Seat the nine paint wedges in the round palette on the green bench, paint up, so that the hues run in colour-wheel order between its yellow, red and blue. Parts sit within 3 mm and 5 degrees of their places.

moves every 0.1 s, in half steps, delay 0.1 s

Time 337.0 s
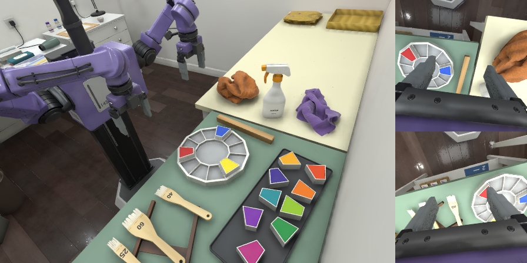C544 R437613384500600500563500578094e358555355 L486605445500600500563500578094e474556528

hold
B505500498
B518500492
B534500484
B547499478
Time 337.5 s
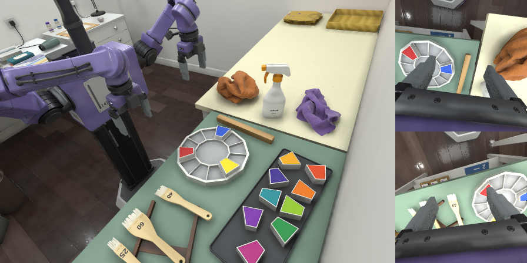C544 R438612382501600499564500577094e360555354 L488605442501600499564500577094e477556526

B554499475
B554499475
L497498499 B546499479
B532499485
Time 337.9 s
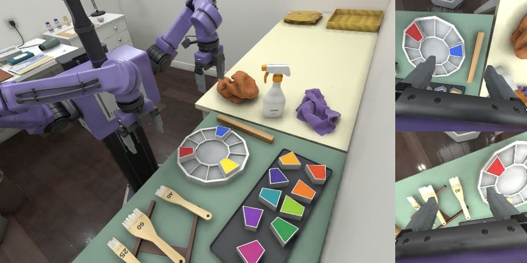C544 R450614361500600500569500572094e368555341 L504606418500600500569500572094e496556505

B515500494
L493496509 B504500506
B501500518
B503500533
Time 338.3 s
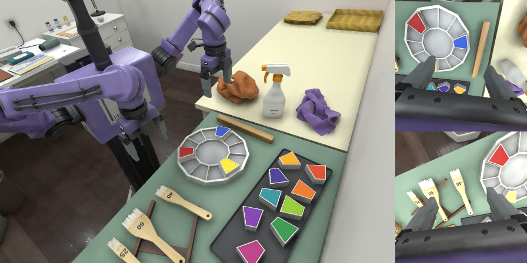C544 R453613357500600500570500572094e372556335 L507605413500600500570500572094e504556496

L505502501 B505500546
R508502498 B506500558
B507500566
L499498505 B508500573
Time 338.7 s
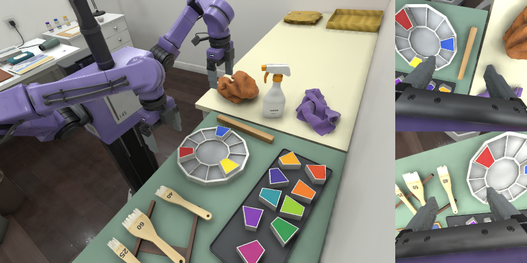C544 R469613366500600500557500582094e393555331 L514606431500600500557500582094e496556513

B509500577
B509500578
B508500577
B508500573
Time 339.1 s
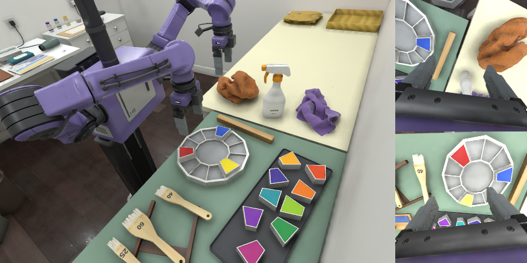C544 R486613380500600500540500592094e414555331 L517605452500600500540500592094e485557527

B507500567
B506500557
B505500546
B504500532
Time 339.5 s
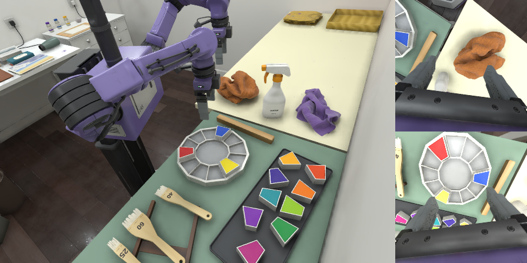C544 R499613398500600500521500598094e442555336 L515605474500600500521500598094e467557543

L500500496 B502500518
R498500497
hold
hold
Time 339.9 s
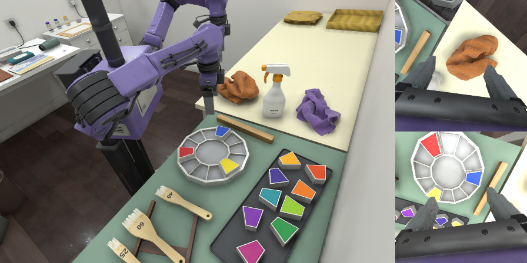C544 R501613401500600500518500598094e446555337 L515606478500600500518500598094e465557545

L501500497
hold
hold
hold
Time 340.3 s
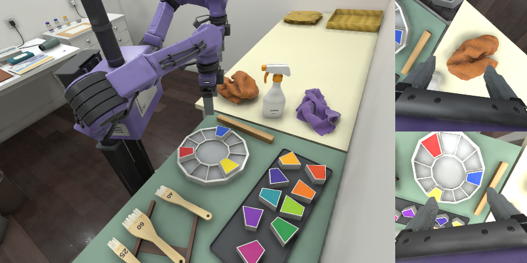C544 R501613400500600500518500598094e446555337 L515606477500600500518500598094e465556544

R499500498
hold
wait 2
R502502496500506500500
R505506488500514500500
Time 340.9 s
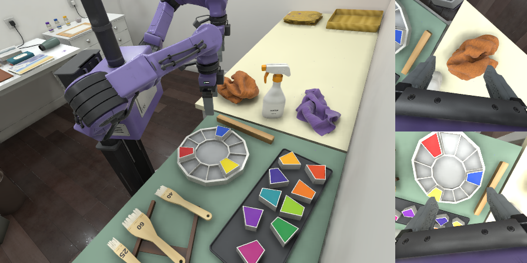C544 R501613400500600500518500598094e446555337 L515606477500600500518500598094e465556544

R514514469500532500500
R524526446500552500500
R538538418500568500500
R547548398500578500500
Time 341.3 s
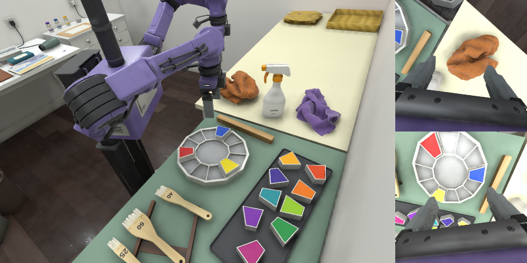C544 R503615397500600500531500595094e445557335 L515605477500600500518500598094e465556544

R553554385500582500500
R555556380500584500500
R555558377500584500500
R555558377499584498500
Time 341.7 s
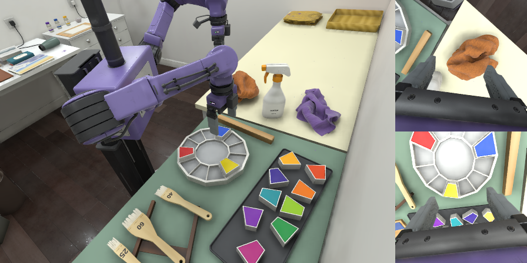C544 R510622381500600501567500574094e444561330 L515605477500600500518500598094e465556544

R555558377497584499500
R554558375497584499474
R556558374498584501500
R556558374500584500500
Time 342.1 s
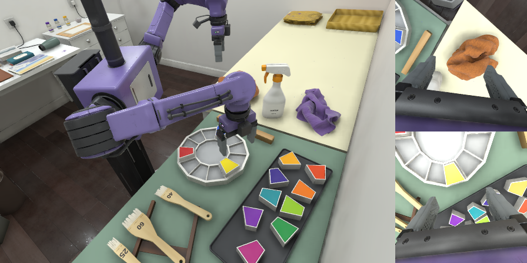C544 R519631362500600500593500538077e444567325 L515605477500600500518500598094e465556544

R557558376500584500500
R557558376499584498500
R557558376499584498500
R555558377497584499500
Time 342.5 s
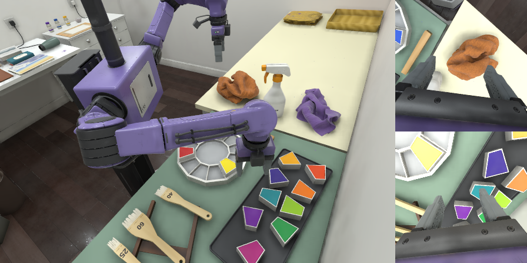C544 R529641341499600501599501488068e449574324 L515605477500600500518500598094e465556544

R555558377497584499500
R556556382497584499500
R552552391499582498500
R546544408499576498500
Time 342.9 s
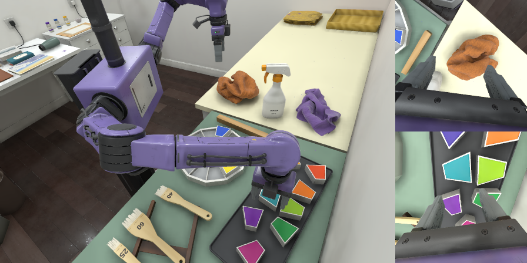C544 R536649324499600500587501451068e454580326 L515605477500600500518500598094e465556544

R533532434499560498500
R521518460499542498500
R511508480
hold
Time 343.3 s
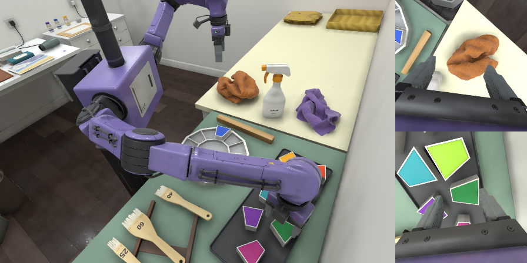C544 R542655312499600500563501423068e462588330 L515606477500600500518500598094e465556544

hold
hold
hold
R501514502
R501526502
